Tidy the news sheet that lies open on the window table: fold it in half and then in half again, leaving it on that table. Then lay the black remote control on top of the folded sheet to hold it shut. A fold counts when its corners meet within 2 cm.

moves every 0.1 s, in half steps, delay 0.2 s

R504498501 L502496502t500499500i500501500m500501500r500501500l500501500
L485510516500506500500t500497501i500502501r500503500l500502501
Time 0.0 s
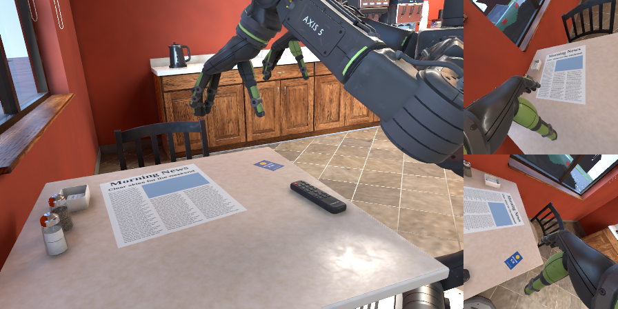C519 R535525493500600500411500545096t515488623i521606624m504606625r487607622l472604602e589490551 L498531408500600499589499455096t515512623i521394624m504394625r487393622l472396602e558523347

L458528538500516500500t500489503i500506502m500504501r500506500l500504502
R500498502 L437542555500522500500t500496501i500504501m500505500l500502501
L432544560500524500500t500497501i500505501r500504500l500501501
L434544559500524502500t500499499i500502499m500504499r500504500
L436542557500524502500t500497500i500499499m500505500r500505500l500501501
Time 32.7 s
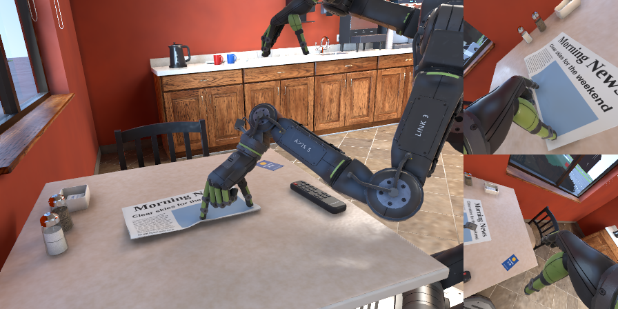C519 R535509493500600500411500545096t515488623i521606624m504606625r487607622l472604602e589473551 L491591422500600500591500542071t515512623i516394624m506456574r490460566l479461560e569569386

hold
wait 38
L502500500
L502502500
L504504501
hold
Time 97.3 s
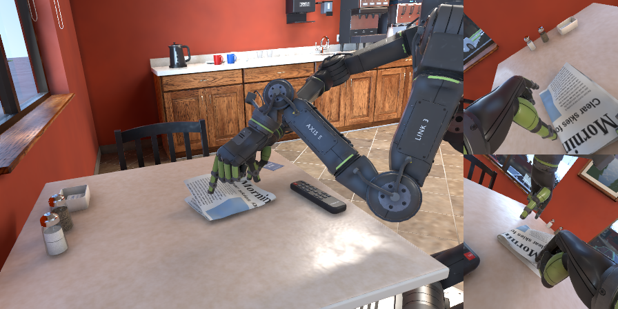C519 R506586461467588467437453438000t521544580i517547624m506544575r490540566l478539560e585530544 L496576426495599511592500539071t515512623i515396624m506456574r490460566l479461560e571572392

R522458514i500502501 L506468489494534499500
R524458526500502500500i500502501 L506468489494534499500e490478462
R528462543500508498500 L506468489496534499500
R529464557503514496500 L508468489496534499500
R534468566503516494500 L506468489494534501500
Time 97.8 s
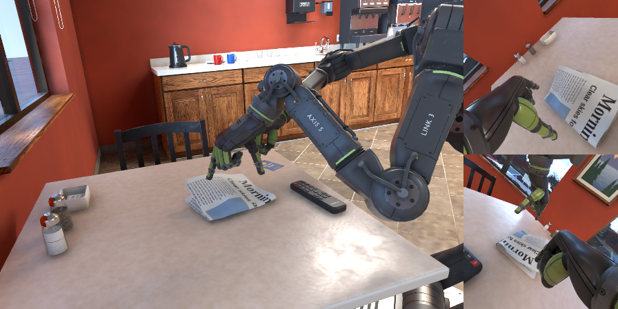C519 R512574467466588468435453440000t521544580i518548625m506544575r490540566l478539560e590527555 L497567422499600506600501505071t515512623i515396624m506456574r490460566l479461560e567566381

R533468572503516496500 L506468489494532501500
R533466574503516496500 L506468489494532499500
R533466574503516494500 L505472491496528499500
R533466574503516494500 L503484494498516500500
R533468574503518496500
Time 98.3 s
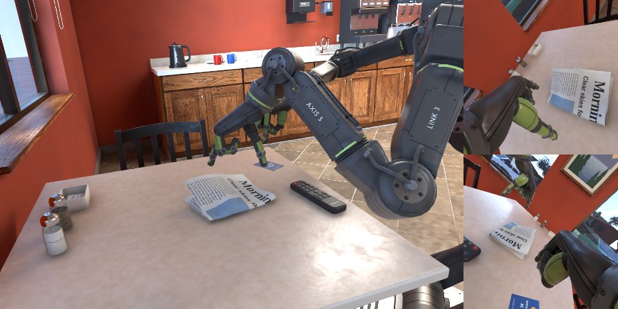C519 R519567485465590475426457448000t521544580i518548625m506544575r490540566l478539560e601526567 L498560419500600500597500477071t515512623i515396624m506456574r490460566l479461560e565561375

R533468574503518496500
R533468574503516496500
R531466576505516497500
R527472563503514496500
R517484533
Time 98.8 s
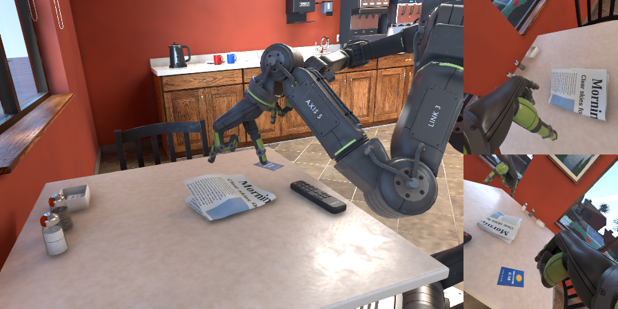C519 R528558507465592484416461461000t521544580i518548625m506544575r490540566l478539560e617519581 L498559419500600500596500473071t515512623i515396624m506456574r490460566l479461560e564560374

R507494509500502498500
hold
hold
hold
hold
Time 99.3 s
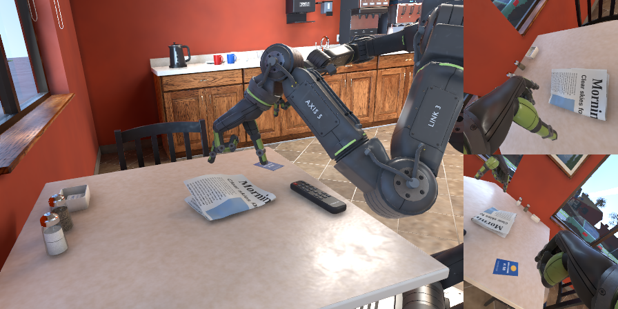C519 R530556512466593485415463464000t521544580i518548625m506544575r490540566l478539560e621517583 L498559419500600500596500473071t515512623i515396624m506456574r490460566l479461560e564560374

L506496501
hold
hold
hold
hold
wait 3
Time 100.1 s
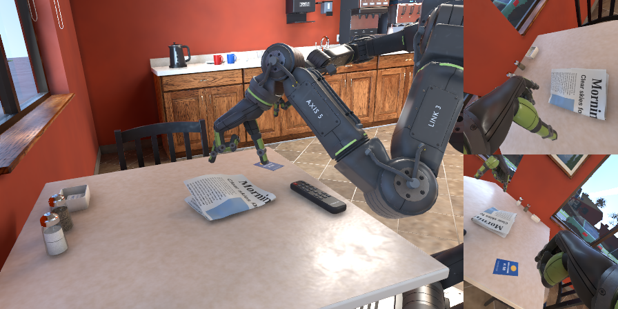C519 R530556511466593486415463464000t521544580i518548625m506544575r490540566l478539560e620517583 L499559419500600500596500473071t515512623i515396624m506456574r490460566l479461560e564560374

hold
hold
hold
hold
hold
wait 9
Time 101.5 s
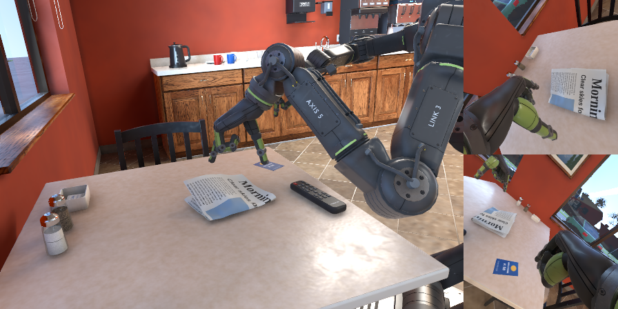C519 R530556511466593485415463464000t521544580i518548625m506544575r490540566l478539560e620517583 L499559419500600500596500473071t515512623i515396624m506456574r490460566l479461560e564560374

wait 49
Lm500500501
Li502499500m499499515r500501505l500501501
Li504498500m498481539r499495532l501502518
Li505499500m498457547r496467553l498486541
Li504499500m499447534r498439548l493454546
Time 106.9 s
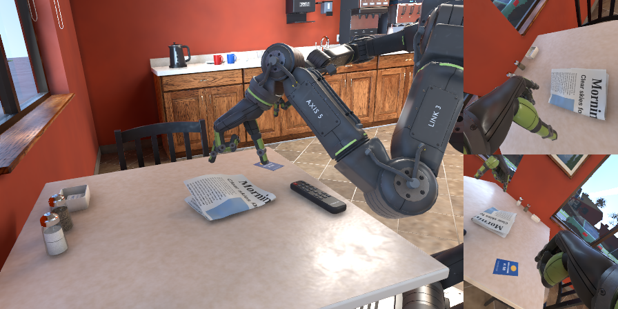C519 R530556511466593485415463464000t521544580i518548625m506544575r490540566l478539560e620517583 L499559419500600500596500473071t515512623i516395624m506457583r490461569l479461561e564560374

Lm500459513r501443524l492434524
Lm500478501r498462503l492448502
Lm500487500r499484498l499475492
Ll501493496
Ll501496498
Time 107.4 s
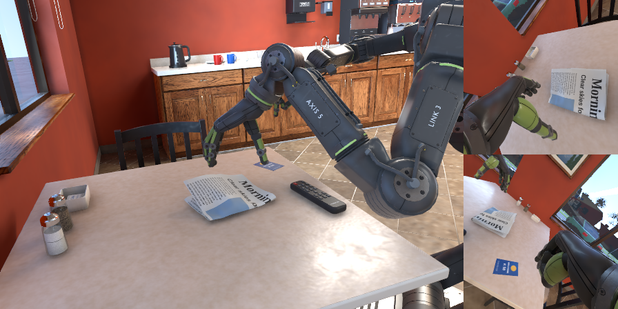C519 R530556511466593485415463464000t521544580i518548625m506544575r490540566l478539560e620517583 L499559419500600500596500473096t515512623i521395624m504401625r489400623l471403606e564560374

Lr500499500
L504498501500504500500r501500500
L512498504500518500500r500501500
L521498507500530500500t500499501i500501501m500501500
L525498508500536500500l500501500
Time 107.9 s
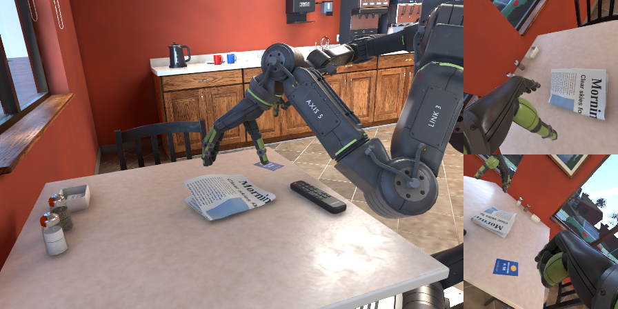C519 R530556512466593485415463464000t521544580i518548625m506544575r490540566l478539560e620517583 L499559419500600500596500471096t515512623i521394624m504394626r488393622l472396602e565560373

L525498508500538500500m500502500r500501500l500501501
L525498510502538500500m500501500
L525498510502538500500t500498501i500501501m500499500r500501500
L525500510500538500500t500499500i500501500m500501500
L523498510500538500500r500501500l500501501
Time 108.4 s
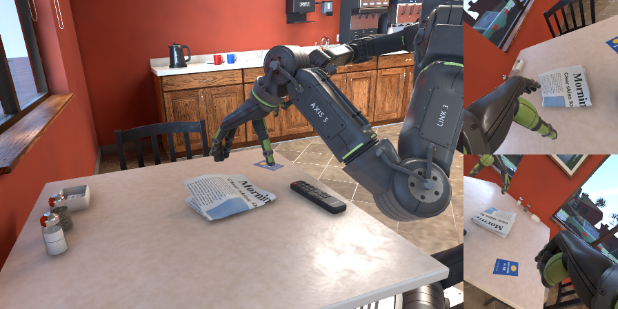C519 R530556511466593485415463464000t521544580i518548625m506544575r490540566l478539560e620517583 L505559421501600500582500443096t516511623i521396624m504395625r487395622l472396603e567559370

L525498508500538500500
L525498508500536500500t500497501i500497499m500499500r500501500
L525500508500536500500t499499501i500497499m500501500
L525498510500538500500t499498501i500496499m500500499r500501500
L525498510502538500500t500495501i500499500m500502500
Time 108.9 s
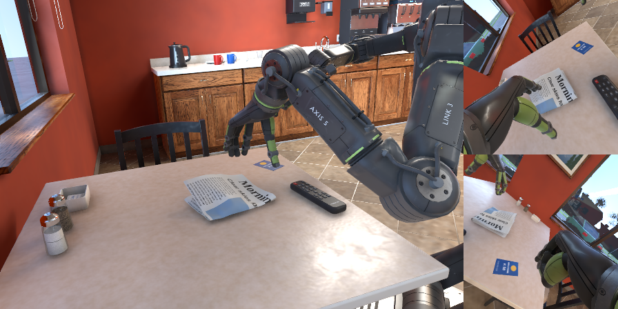C519 R530556511466593485415463464000t521544580i518548625m506544575r490540566l478539560e620517583 L511560423500600500557500418096t516510624i521401626m504396625r487396622l472399604e568558367

L525498510502538500500t501500500i500497499m499500500r500501500l501500500
L525498508500538500500t500496501i500501500m500501500l501500500e494488489
L525498508500536500500t500502500i500499500r500501500l500501500e492482487
L525498510500536500500t499497500i500501500m500502500r500501500l499500500e492472476
L525498510500538500500t500502499m500501500r500502500l499500500e489472480
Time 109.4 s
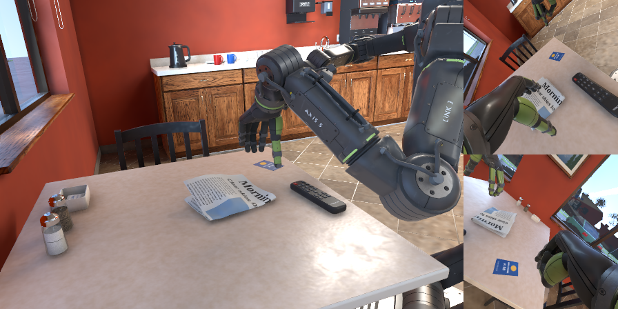C519 R530556511466593485415463464000t521544580i518548625m506544575r490540566l478539560e620517583 L517560425500600500525500403093t516506625i521398625m504397625r487397622l473399604e567556366

L525500510500538500500t500497501i500503501m500502501r500501500e487482492
L527500510500538500500t500501500i500501500m500501500r500501500e488488498
L529502511502536500500t500498501i500502500m500502500l500501501e490478488
L531502511502536498500t500502500i500500499m500499500r500501500e490478486
L533504511502538498500t500496501i500501501m500502500e488488498
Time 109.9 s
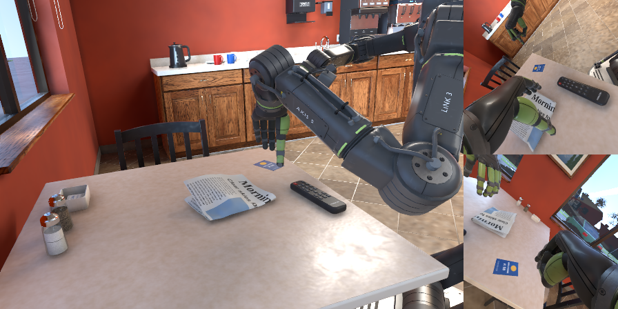C519 R530556511466593486415463464000t521544580i518548625m506544575r490540566l478539560e620517583 L523560428500600500490500401089t515504625i521400626m504399626r487399622l472399604e564550362

L532504513502538498500t500501499i500499500m500501500r500502500e488488500
L534504515502538500500t500497501i500503501m500502500r500501500e486482496
L534504513502538500500t500501499i500501499m500501500r500501500l501500500e485476492
L535504511502538498500t500501499l501500500e484484499
L535504511502536498500t500501499m500502500r500501500e483488505
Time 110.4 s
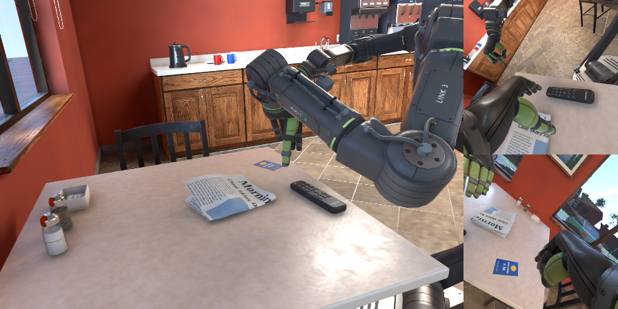C519 R530556512466593486415463464000t521544580i518548625m506544575r490540566l478539560e620517583 L532562431501600501453502412085t515503625i521405627m504401625r488401622l472401605e560544360

L534504513502536498500m500501500e483490507
L534504513502538498500m500501500r500502500l499501500e478486509
L532504513502538498500m500501500r500501500e478486511
L532506513502536500500t500497501i500492498r500501500l499501500e478488513
L530510513502536500500t500489501i500496499m500503500r500501500e477492515
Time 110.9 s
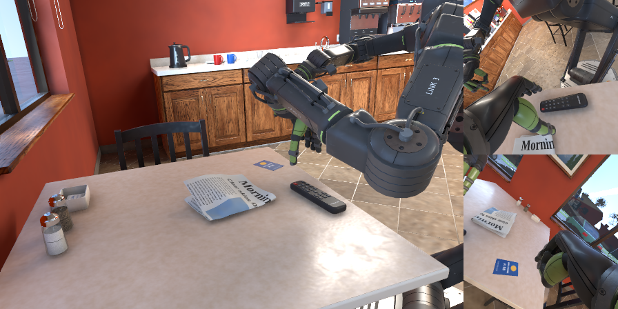C519 R530556511466593486415463464000t521544580i518548625m506544575r490540566l478539560e620517583 L540564434504600502428504431085t515504624i521405627m504402625r488402622l473402606e556541361

L527516510500534498500t500499500i500497498m500501500l500500501e479494515
L519528507500520498500m500501500r500501500e493500507
L512540504t500504499i500502499r500501500l501501501
L506548499i501500500r500501500
L504552499500500500500t500495501i500502501m500502500r500502500
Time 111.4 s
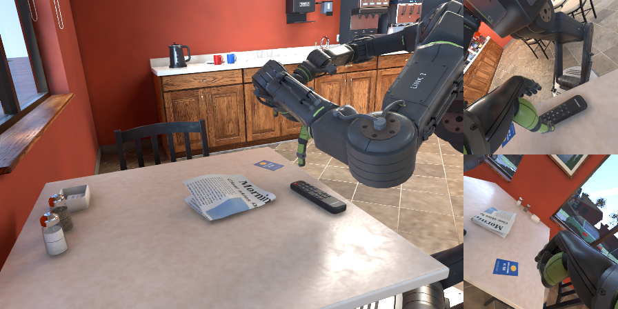C519 R530556512466593485415463464000t521544580i518548625m506544575r490540566l478539560e620517583 L547570437505600502411506455083t515501625i521402625m504404625r488403621l472403606e552540364

L502554500t499500500i500501500m500501500
L502548502t500495500i500504500m500501500l500501500
L502528500t500491500i500506500m500502500
Lt501485500i500508501m500504500
Lt500505500i500499500m500499500l500501501
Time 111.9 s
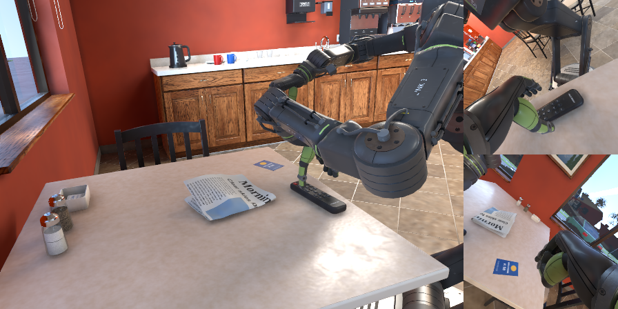C519 R530556512466593485415463464000t521544580i518548625m506544575r490540566l478539560e620517583 L548583437506600502411506455077t515498625i521405626m504406625r488405621l473405607e555544364

Lm500498500
Lm500498500
Ll500499500
Lt500501499
L500498500
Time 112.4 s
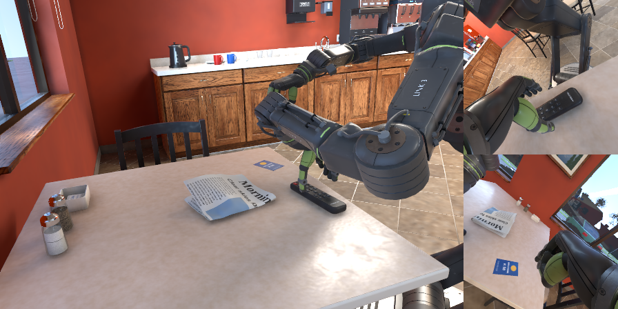C519 R530556512466593485415463464000t521544580i518548625m506544575r490540566l478539560e620517583 L548583437506600502411506455080t515500625i521406626m504406625r488405621l473405607e555544364

hold
hold
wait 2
L502504500
L502508500
L500510500500500502500
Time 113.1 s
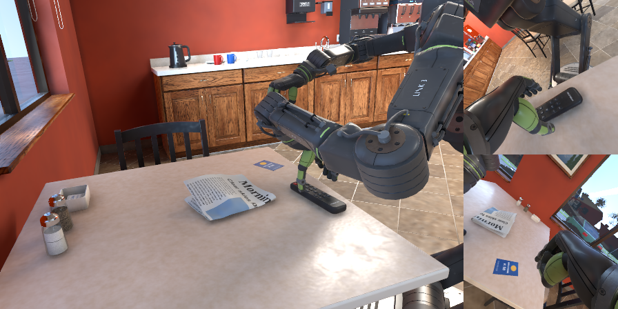C519 R530556512466593485415463464000t521544580i518548625m506544575r490540566l478539560e620517583 L547584437505600502411506455080t515500624i521406626m504406625r488405621l473405607e555544364

L500510498
L502510498
L500510498
L500508500
L500508500
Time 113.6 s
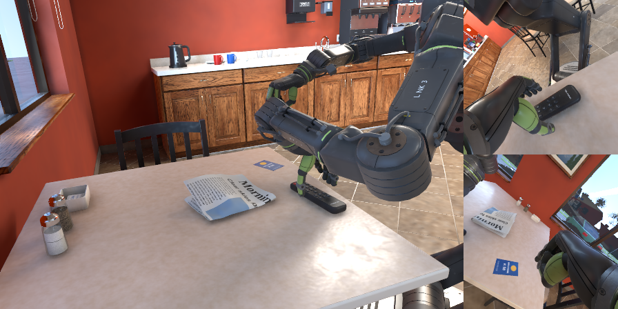C519 R530556511466593485415463464000t521544580i518548625m506544575r490540566l478539560e620517583 L547587437505600502411505455080t515500624i521406626m504406625r488405621l473405607e556544364

L502510498
L502510498
L502508500
L502502500
hold
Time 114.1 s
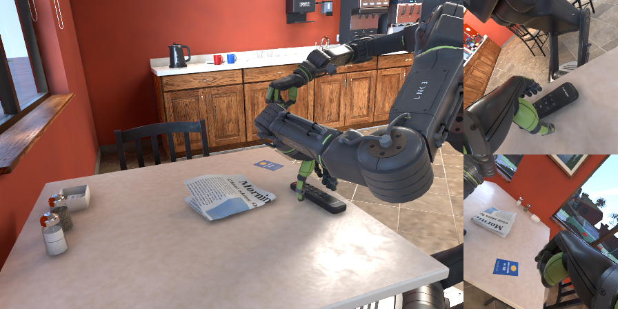C519 R530556511466593485415463464000t521544580i518548625m506544575r490540566l478539560e620517583 L547590436505600502411505455080t515500624i521406626m504406625r488405621l473405607e557545364

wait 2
Lt500487500i500510500m500512500r500512500l500512502
hold
Lt500487500i500510500m500512500r500512500l500511501
Lt500489500i500510500m500512500r500512500l500511500
Lt500490500i500511500m500512500r500512500l500511500
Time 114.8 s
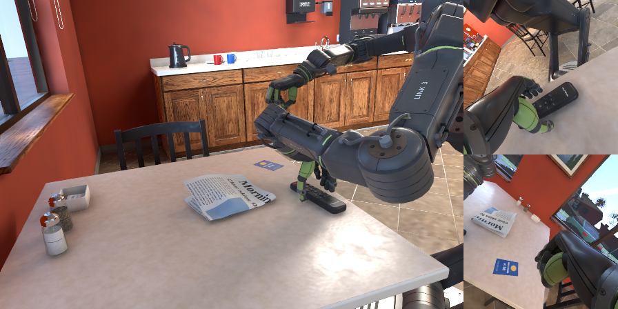C519 R530556512466593485415463464000t521544580i518548625m506544575r490540566l478539560e620517583 L547590436505600502411505455063t515492624i521413626m504414625r488414622l473415609e557545364

Lt500491500i500511500m500510500r500510500l500505500
Lt500498500m500500499l500503500
Lt500501500i500502500m500501500r500505500l500504500
Lt500492499i500504499m500503499r500503500l500504500
Lt501483497i500508498m500506499r500502500
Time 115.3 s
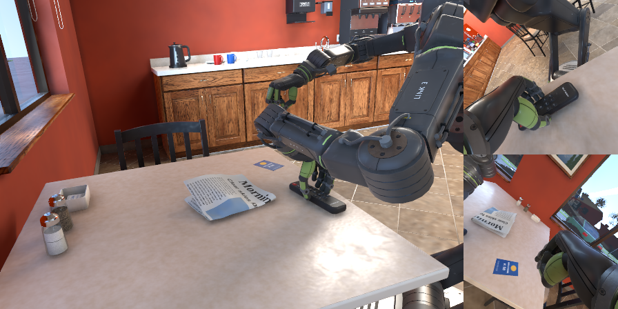C519 R530556512466593485415463464000t521544580i518548625m506544575r490540566l478539560e620517583 L547590436505600502411505455041t515482625i521426626m504426625r488429622l473427609e557545364

Lt501477495i500510497m500506498r500502499
Lr500503499
Lt501478494i500512497m500508498l500502500
Lt500478495
Ll500502500
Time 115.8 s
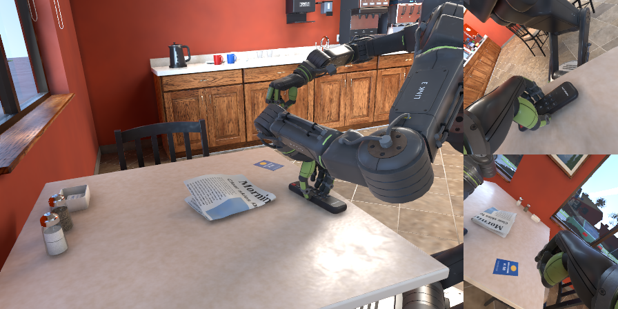C519 R530556512466593485415463464000t521544580i518548625m506544575r490540566l478539560e620517583 L547590436505600502411505455038t516480624i521427625m504427625r487430622l473430609e557545364

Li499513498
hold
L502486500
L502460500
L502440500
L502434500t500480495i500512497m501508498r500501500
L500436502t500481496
